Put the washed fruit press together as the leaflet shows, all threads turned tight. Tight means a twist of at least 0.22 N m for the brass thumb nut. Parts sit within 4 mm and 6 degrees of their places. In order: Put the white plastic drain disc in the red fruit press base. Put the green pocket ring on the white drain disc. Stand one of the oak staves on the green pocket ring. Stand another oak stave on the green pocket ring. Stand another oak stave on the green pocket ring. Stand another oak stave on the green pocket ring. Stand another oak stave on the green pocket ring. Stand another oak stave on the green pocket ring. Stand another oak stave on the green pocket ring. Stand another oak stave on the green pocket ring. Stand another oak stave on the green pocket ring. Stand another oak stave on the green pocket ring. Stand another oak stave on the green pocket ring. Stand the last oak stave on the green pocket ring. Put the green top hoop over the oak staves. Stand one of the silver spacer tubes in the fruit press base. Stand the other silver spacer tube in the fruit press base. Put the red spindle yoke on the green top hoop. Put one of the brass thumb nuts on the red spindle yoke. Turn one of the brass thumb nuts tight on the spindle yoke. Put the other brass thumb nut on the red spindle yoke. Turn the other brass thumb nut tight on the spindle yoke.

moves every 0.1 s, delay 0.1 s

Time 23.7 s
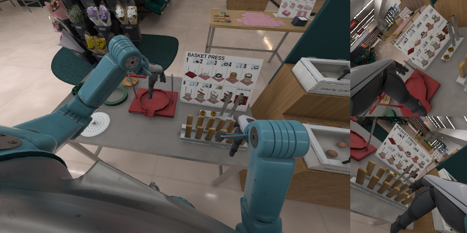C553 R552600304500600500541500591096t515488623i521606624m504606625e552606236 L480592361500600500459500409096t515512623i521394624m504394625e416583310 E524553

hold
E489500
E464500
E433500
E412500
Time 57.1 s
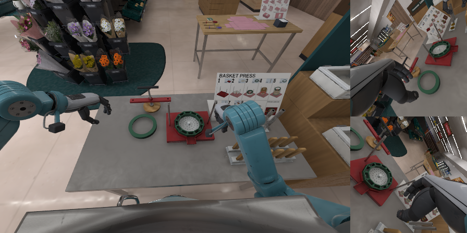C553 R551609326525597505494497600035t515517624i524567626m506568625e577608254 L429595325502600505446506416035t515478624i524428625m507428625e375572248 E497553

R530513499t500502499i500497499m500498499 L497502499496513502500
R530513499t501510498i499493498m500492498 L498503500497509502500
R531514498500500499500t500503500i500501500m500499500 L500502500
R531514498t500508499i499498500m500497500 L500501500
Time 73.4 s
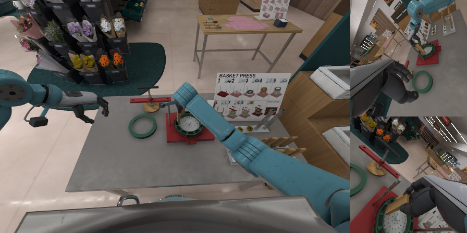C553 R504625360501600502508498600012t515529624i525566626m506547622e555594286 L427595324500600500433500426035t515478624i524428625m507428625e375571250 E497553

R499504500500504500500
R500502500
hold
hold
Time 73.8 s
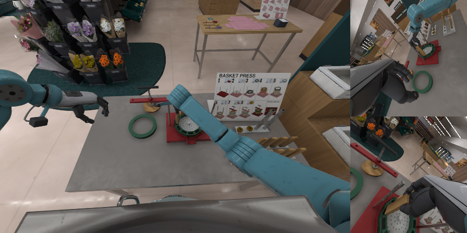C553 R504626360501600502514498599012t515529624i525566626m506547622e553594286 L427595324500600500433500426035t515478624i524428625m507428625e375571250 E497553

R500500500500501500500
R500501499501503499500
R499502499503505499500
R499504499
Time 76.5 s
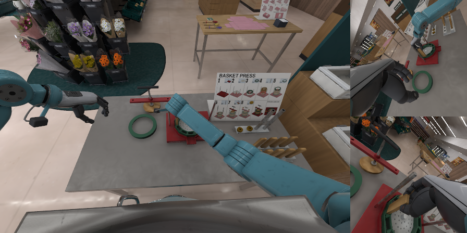C553 R504634360502600505518495598013t516529624i525566626m506547622e552596283 L427595324500600500433500426035t515478624i524428625m507428625e375571250 E497553

Rm500501500
Rt500499500i500502500m500503500
R500498500t500498500i500502500m500504500
R500488500t500496500i500504500m500506501
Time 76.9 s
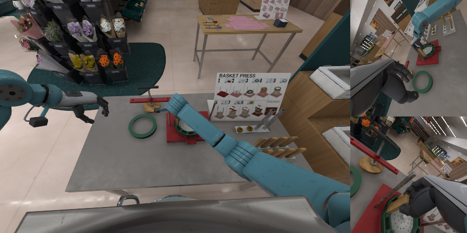C553 R504634360502600505518495598017t516527625i525568626m506550622e552595283 L427595324500600500433500426035t515478624i524428625m507428625e375571250 E497553

R502476499t500491500i499508499m500517502
R510468494499499500500t500494500i499505499m500520502
R520467488499497500500t500504500i499495500m500510502
R534475481500497500500i500492500e535506494
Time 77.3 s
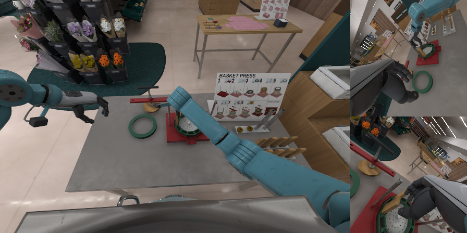C553 R508622357502600505516495599034t515521625i524573626m506568624e556595284 L427595324500600500433500426035t515478624i524428625m507428625e375571250 E497553

R544485475500497500500e547507488
R549494473499497500500e551507482
R550499472499497500500
R551502472499497500500
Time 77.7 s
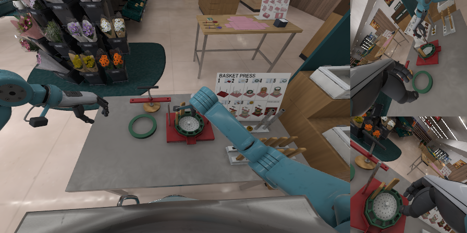C553 R527618347501600505512495599024t516527625i524566626m506565625e576599277 L427595324500600500433500426035t515478624i524428625m507428625e375571250 E497553

R551503472499498500500m500501500
R551504472499498500500
R550505473499498500500
R551506473499498499500
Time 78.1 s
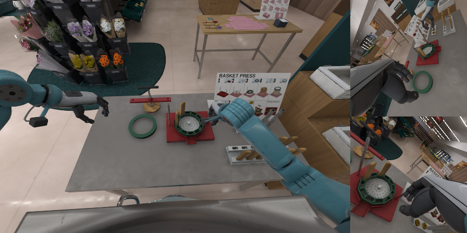C553 R548619335500600505509495600024t516527625i524566626m506566625e597598261 L427595324500600500433500426035t515478624i524428625m507428625e375571250 E497553

R551507473499498499500e550477458
R550507473500498500500e550468457
R549508473500498500500e547461455
R549510472499497500500e542454456
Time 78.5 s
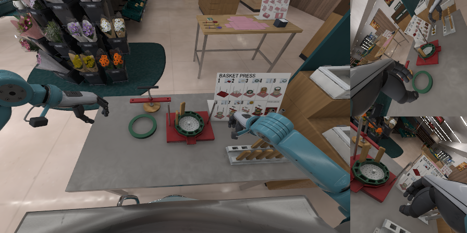C553 R570622323501600505505495600024t516527625i524566626m506566625e617585243 L427595324500600500433500426035t515478624i524428625m507428625e375571250 E497553

R549512473499497500500
R546516474500496500500
R543519475500496500500
R535525479499496500500
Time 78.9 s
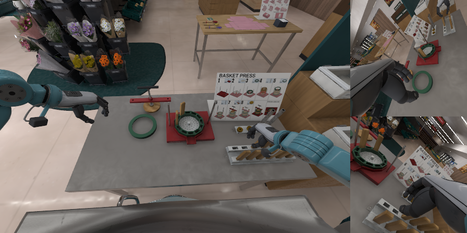C553 R589628312500600504499496600024t516527625i524566626m506566625e629565226 L427595324500600500433500426035t515478624i524428625m507428625e375571250 E497553

R526529485499496500500
R515528492
R505523496500499499500
R500514499
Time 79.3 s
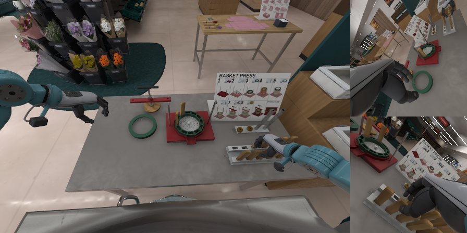C553 R596639308500600504495496600024t516527625i524566626m506566625e628565222 L427595324500600500433500426035t515478624i524428625m507428625e375571250 E497553

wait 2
R500500500
hold
Rt500506500i500494500m500495500
R500501500
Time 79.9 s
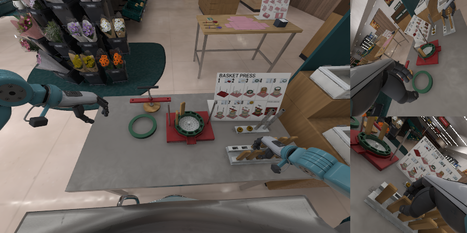C553 R596641308500600504495496600022t516528625i524565626m506565625e627566222 L427595324500600500433500426035t515478624i524428625m507428625e375571250 E497553

R500502500i500494500m500495500
Rt499505500i500494500m500495500
Rt499505500i500494500m500495500
Rt500505500i500494500m500495500
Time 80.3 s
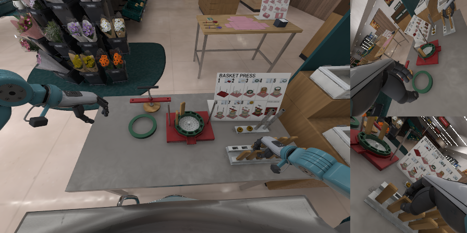C553 R596641308500600504495496600010t515534625i524558626m506559626e627567222 L427595324500600500433500426035t515478624i524428625m507428625e375571250 E497553

Rt500503499i499497499m500499499
Rt501509497i499496498m500497498
R500495500t502515495i498494497m500495497
R500484500t502516494i498493497m500494497
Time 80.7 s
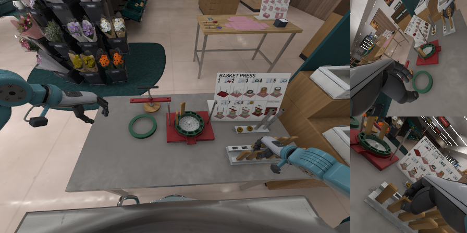C553 R596641308500600504495496600008t515535625i524557626m506558625e627566221 L427595324500600500433500426035t515478624i524428625m507428625e375571250 E497553

R499472501t502516495i498491497m500493497
R497466503
R490464511
R478467523500499501500e510484535
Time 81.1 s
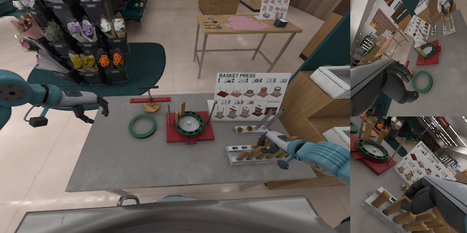C553 R594627310500600504495496600007t515536625i524557626m507558625e630560223 L427595324500600500433500426035t515478624i524428625m507428625e375571250 E497553

R471474529e511480551
R476483525
R482489519
R483491517500500500500e492525516
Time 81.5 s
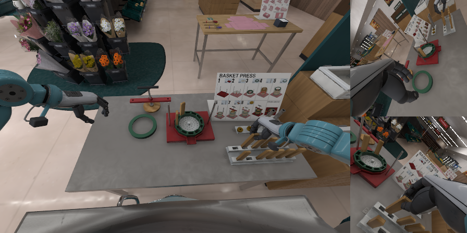C553 R584619320500600504495496600007t515536625i524557626m507558625e633555240 L427595324500600500433500426035t515478624i524428625m507428625e375571250 E497553

R479491519e485543514
R470489524e476551523
R460487528e469550536
R454485530
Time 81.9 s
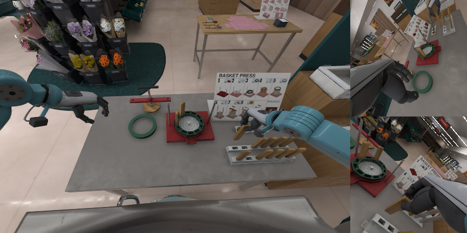C553 R572615330500600503495497600007t515536625i524557626m507558625e624574250 L427595324500600500433500426035t515478624i524428625m507428625e375571250 E497553

R452486529
R452488530
R452491531
R453495534
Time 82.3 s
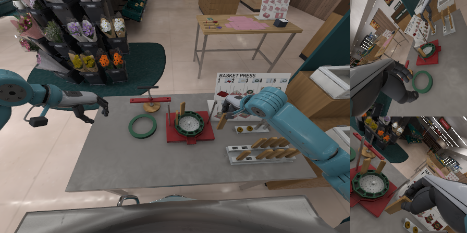C553 R552610342500600503495497600007t515536625i524557626m507558625e605586270 L427595324500600500433500426035t515478624i524428625m507428625e375571250 E497553

R456499536
R460503539501499500500
R463508542
R466513544
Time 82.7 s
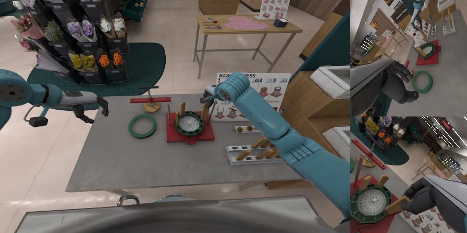C553 R534611359500600503494497600007t515536625i524557626m507558625e586588286 L427595324500600500433500426035t515478624i524428625m507428625e375571250 E497553

R469517544
R472521542
R476525536
R484526525e479491511
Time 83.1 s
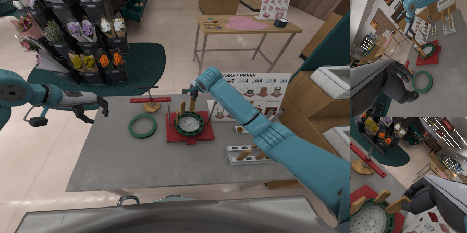C553 R522620376500600503494497600007t515536625i524557626m507558625e570584295 L427595324500600500433500426035t515478624i524428625m507428625e375571250 E497553

R493523513e491495505
R499514505
R501506501
hold
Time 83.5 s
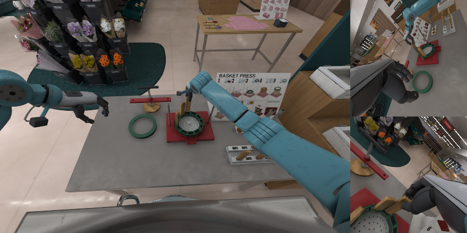C553 R519626380500600504494496600007t515536625i524557626m507558625e567583296 L427595324500600500433500426035t515478624i524428625m507428625e375571250 E497553

hold
R502501501
R503502502500502500500
R502503502
R501504501
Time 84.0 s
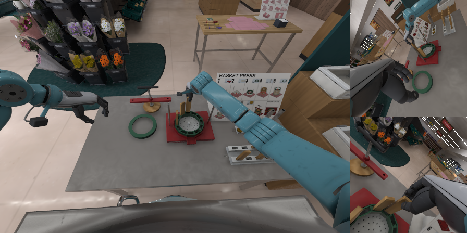C553 R520626380500600504495496600007t515536625i524557626m507558625e566583296 L427595324500600500433500426035t515478624i524428625m507428625e375571250 E497553

R500505501
R500506500
R500506500
R500506500
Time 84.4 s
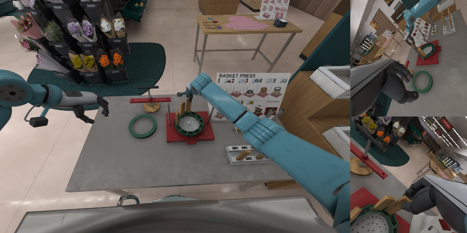C553 R521629380500600504496496600007t515536625i524557626m507558625e566584296 L427595324500600500433500426035t515478624i524428625m507428625e375571250 E497553

R500506500
R499506499
R500506499
R500506500
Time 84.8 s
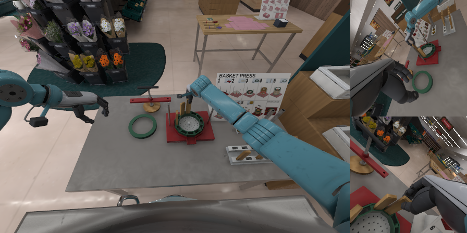C553 R520631380500600504496496600007t515536625i524557626m507558625e566584295 L427595324500600500433500426035t515478624i524428625m507428625e375571250 E497553

R500506501
R500505500
R500505500
R500506500
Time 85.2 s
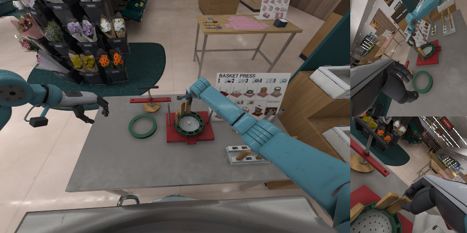C553 R520634380500600504496496600007t515536625i524557626m507558625e565585295 L427595324500600500433500426035t515478624i524428625m507428625e375571250 E497553

R500506500
hold
hold
R500500500
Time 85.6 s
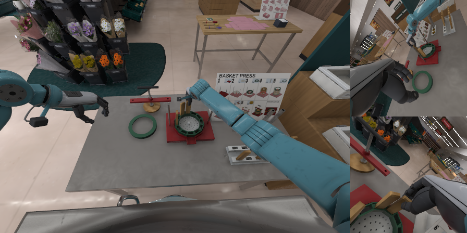C553 R520635380500600504496496600007t515536625i524557626m507558625e565585295 L427595324500600500433500426035t515478624i524428625m507428625e375571250 E497553

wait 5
Rt501508498i499496499m499497499
R500499500t500499500i500499500m500499500
Ri500501500m500501500
Rt500499500i500502500m500502500
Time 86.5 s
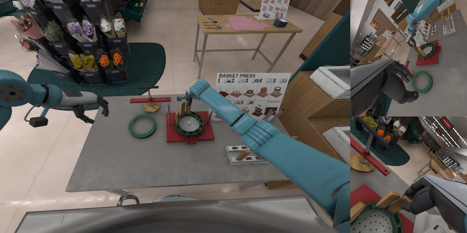C553 R520634380500600504496496600009t515534625i524558626m507559625e565585295 L427595324500600500433500426035t515478624i524428625m507428625e375571250 E497553

Rt500499500i500503500m500503500
R500498500t500498500i500503500m500503500
R500489500t500494500i500506500m500506500
R501480500t500496500m500503500
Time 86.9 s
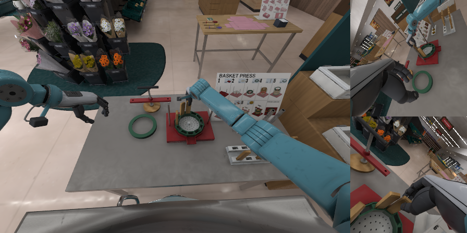C553 R520634380500600504496496600014t515532625i524561626m507562625e565584295 L427595324500600500433500426035t515478624i524428625m507428625e375571250 E497553

R501479499500497500500i500503499m500502500
R502484497499494500500
R507489490499489499500
R513492481500484498500t500499500i500501500m500501500
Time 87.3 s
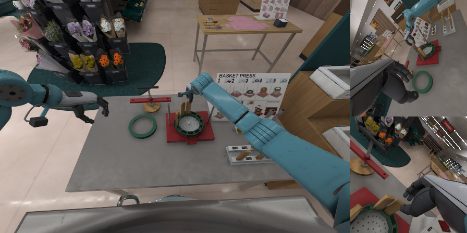C553 R521626379500600504490496599021t515529625i524565625m507565625e570584295 L427595324500600500433500426035t515478624i524428625m507428625e375571250 E497553

R520496470500482498500t500493499i500507500m500507500
R525499462500481498500t500491499i500509500m500509500
R529501458500481498500
R531502456500480499500
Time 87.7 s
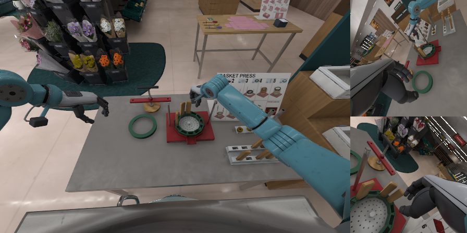C553 R530624366502600505464496593034t515523624i524571625m507572625e589586286 L427595324500600500433500426035t515478624i524428625m507428625e375571250 E497553

R533503455500480499500e553490468
R534504456500481499500e551484468
R535505456500481498500
R535506457500481498500
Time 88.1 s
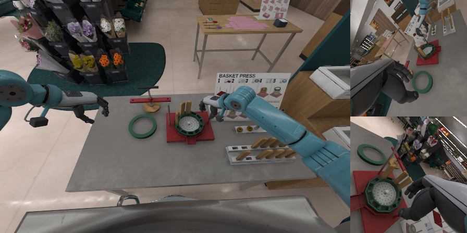C553 R544625348503600507439496579038t515520624i524574625m507574625e610581272 L427595324500600500433500426035t515478624i524428625m507428625e375571250 E497553

R536506457500481499500
R537506458500481499500
R538506460501481499500
R539507461501481499500
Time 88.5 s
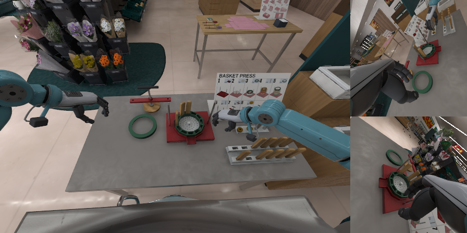C553 R559628330503600509420497560039t515520624i524574625m507574625e626567258 L427595324500600500433500426035t515478624i524428625m507428625e375571250 E497553

R540508462501481499500
R540509465501481499500
R537510470501481500500
R532511475501482500500
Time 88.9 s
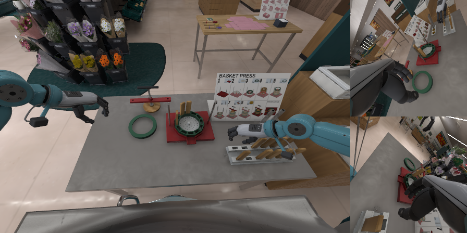C553 R575631315502599512406498535039t515520624i524574625m507574625e633550249 L427595324500600500433500426035t515478624i524428625m507428625e375571250 E497553

R522512484501485499500
R512513491501488499500
R505517496
R501518499500498500500
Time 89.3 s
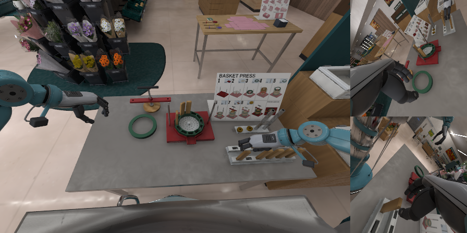C553 R583636308500599514401498516039t515520624i524574625m507574625e633550248 L427595324500600500433500426035t515478624i524428625m507428625e375571250 E497553

R500512500
R500504500
hold
hold
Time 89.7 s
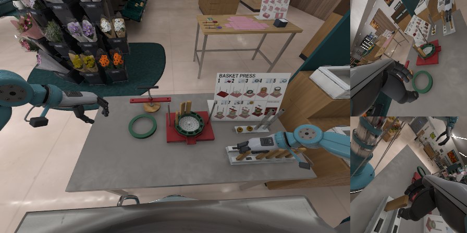C553 R583640308500599514401498515039t515520624i524574625m507574625e633553248 L427595324500600500433500426035t515478624i524428625m507428625e375571250 E497553

hold
R500502501t500502500i500498500m500497500
R499504501t500504500i500495500m500495500
Rm500495500
Rt500504500i500495500m500495500
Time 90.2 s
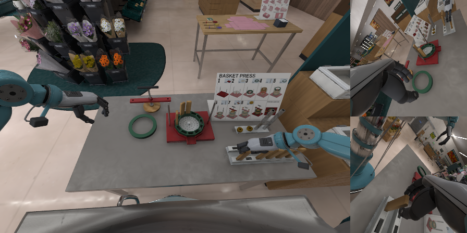C553 R583641309500599514401498515032t515523624i524570625m507570625e632554248 L427595324500600500433500426035t515478624i524428625m507428625e375571250 E497553

Rt500503500i500495500m500495500
Rt500503501i500495500m500495500
Rt500503500i500495500m500494500
Rt500499500i499500500m500494500
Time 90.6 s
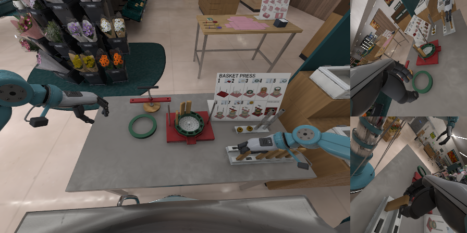C553 R583641309500599514401498515024t515525625i524565626m507564626e632554248 L427595324500600500433500426035t515478624i524428625m507428625e375571250 E497553

Rm500494500
Ri500501500m500494500
Rm500494500
Rm500494500
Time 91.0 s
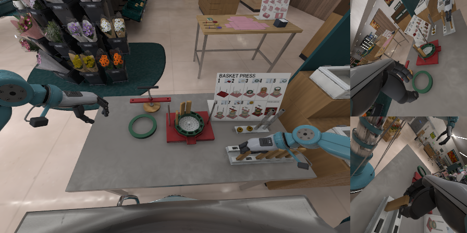C553 R583641309500599514401498515022t515524624i524566626m507556626e632554248 L427595324500600500433500426035t515478624i524428625m507428625e375571250 E497553

Rm500494500
Rt501506499i499496499m500498498
Rt500503500m500498499
Ri500497500m500499500
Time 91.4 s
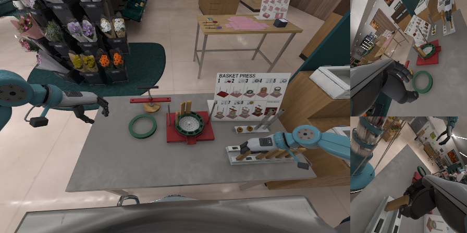C553 R583641309500599514401498515017t515526624i524565625m507551624e632554248 L427595324500600500433500426035t515478624i524428625m507428625e375571250 E497553

Rt500504499i500497499m500497499
R500498500t501511498i499495499m499495498
R500489500t502515496i499493498m499494497
R500479500t502513497
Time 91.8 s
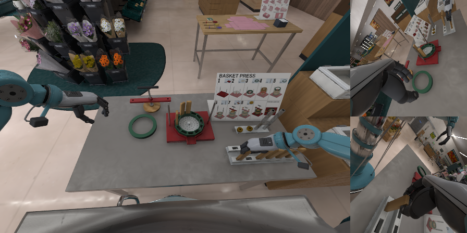C553 R583640309500599514401498515013t514528624i524566626m506547623e633553248 L427595324500600500433500426035t515478624i524428625m507428625e375571250 E497553

R500474500500501500500t502513497i499489497m500496499
R500476501500503500500i498488497
R498482502500507500500
R495489504500512500500t502513497i497487497
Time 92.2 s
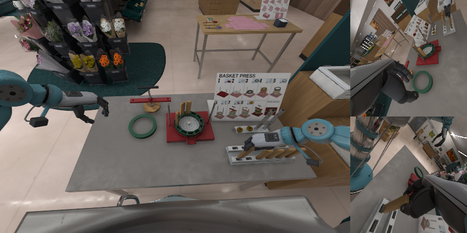C553 R583630309501599514402498520010t514529624i525566626m506544623e634544247 L427595324500600500433500426035t515478624i524428625m507428625e375571250 E497553

R489493508500516500500
R483493513500518500500
R476493518500519501500
R472494521500519501500
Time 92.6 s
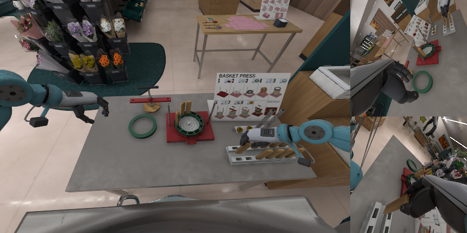C553 R576627314504599513410498544010t514529624i524566626m506544623e634547248 L427595324500600500433500426035t515478624i524428625m507428625e375571250 E497553

R470494524500519500500
R469494528501519500500
R468493531501520500500
R467493533500520500500
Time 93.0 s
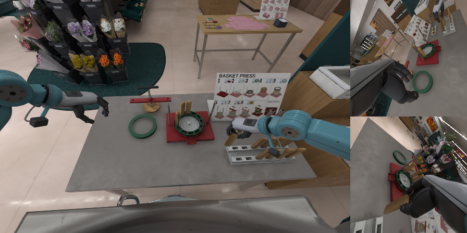C553 R563625325507599512425498566010t514529624i524566626m506544623e628564254 L427595324500600500433500426035t515478624i524428625m507428625e375571250 E497553

R467493535500520500500t503513496m500500501
R467494536501519499500
R470495535501519499500
R473496534500519500500
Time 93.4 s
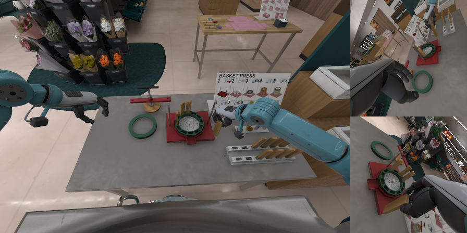C553 R550622340511599510447498585010t515530624i524566626m506544624e612582268 L427595324500600500433500426035t515478624i524428625m507428625e375571250 E497553

R478497532500519500500
R482499530500518499500
R488502528500518499500
R493504525501519500500
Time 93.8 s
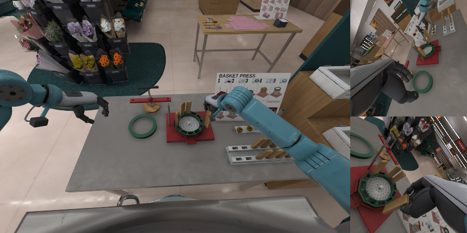C553 R542621353513599506472498596010t515530624i524566626m506544624e596588279 L427595324500600500433500426035t515478624i524428625m507428625e375571250 E497553

R496505522501519500500
R498506518501518500500
R499508514500518500500
R499508510500517499500
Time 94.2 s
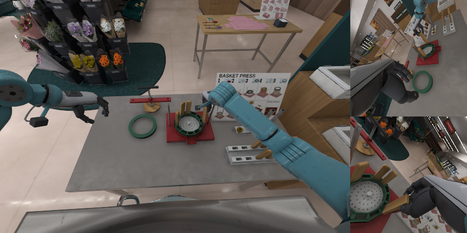C553 R541624361514599502499498600010t515530624i524566626m506544624e585590284 L427595324500600500433500426035t515478624i524428625m507428625e375571250 E497553

R499506506500513499500
R500505502500508500500
R501503500501504500500
hold
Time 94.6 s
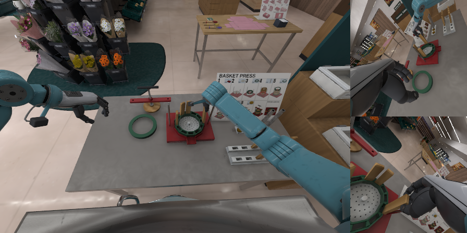C553 R541626363514599501513498599010t515530624i524566626m506544624e580591285 L427595324500600500433500426035t515478624i524428625m507428625e375571250 E497553

hold
hold
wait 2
R500501499502502503500
R500502498504503506500e507503493
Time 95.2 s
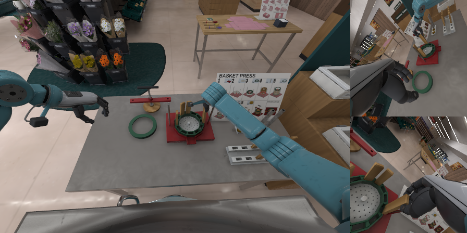C553 R541626362514599501514497599010t515530624i524566626m506544624e580592284 L427595324500600500433500426035t515478624i524428625m507428625e375571250 E497553

R500503499
R500504500502501502500
R500505500
R500505500
